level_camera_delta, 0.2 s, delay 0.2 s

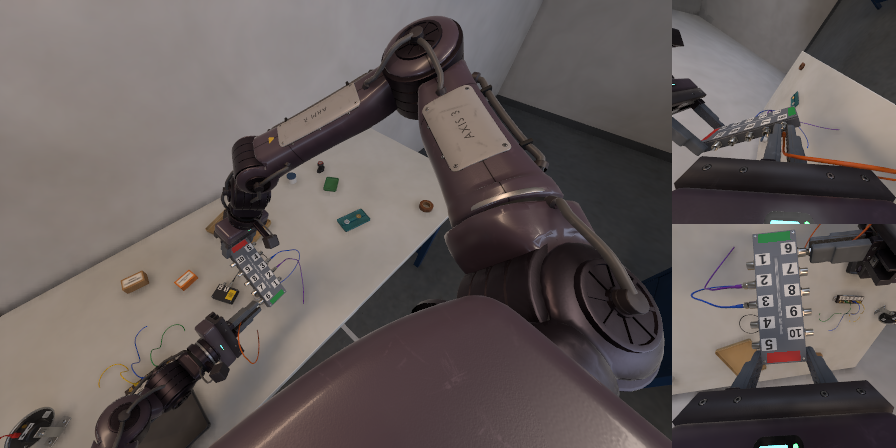R -245 532 358, -39 92 3, -56 -20 -80, 60. L -201 619 229, 56 21 80, 27 87 -41, 7. Camera 846, 0 78 63, 100 0 0

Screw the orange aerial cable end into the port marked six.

R500499499499500500490 L500500500562523589493
